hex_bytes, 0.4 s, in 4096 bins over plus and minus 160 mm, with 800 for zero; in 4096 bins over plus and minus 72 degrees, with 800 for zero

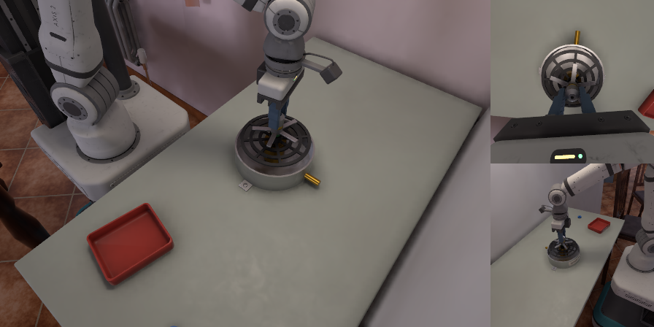R 71 469 489, 0 100 0, -47 0 -88, 26. Camera 604, 1 79 62, 100 -1 0

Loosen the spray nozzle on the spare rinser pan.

7FF80480B7FE7FE7F7A02
